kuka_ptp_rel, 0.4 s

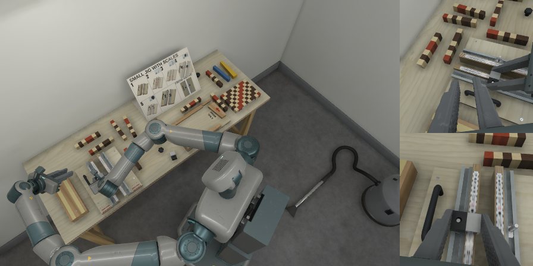R joints 86 -13 -100 75 -131 90 113, 690 179 62, 63 -15 -76, -34 -94 -9, 46. L joints 101 43 -100 64 -45 73 -67, 756 258 222, 9 -64 -76, -99 -14 0, 22. Torso joints 696. Base. Camera 10 328 1472, 23 -42 -88, -85 -52 2

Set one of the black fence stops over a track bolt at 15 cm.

R: PTP_REL {A1 -0.15, A2 -1.35, A3 -0.59, A4 -2.54, A5 1.09, A6 0.78, A7 -2.28}
R: GRIP(36.4)
